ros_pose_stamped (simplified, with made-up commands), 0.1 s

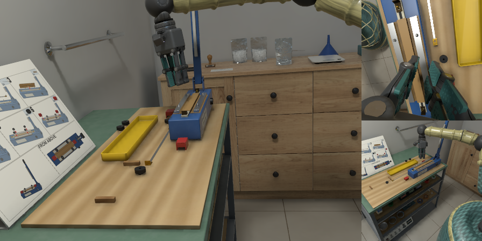R 831 -155 152, -17 4 -99, 96 -24 -17, 22. Base. Camera 331 887 353, 42 -87 -28, -91 -41 -10
pose: {position: {x: 0.8311, y: -0.1553, z: 0.1525}, orientation: {x: -0.785, y: -0.613, z: 0.053, w: 0.067}}
gripper: {position: 0.0219}
base: {forward: 0.0000, left: 0.0000, turn_left: 0.000}

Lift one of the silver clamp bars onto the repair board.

pose: {position: {x: 0.8286, y: -0.1562, z: 0.1201}, orientation: {x: -0.654, y: -0.746, z: 0.093, w: 0.080}}
base: {forward: -0.0001, left: 0.0000, turn_left: 0.000}
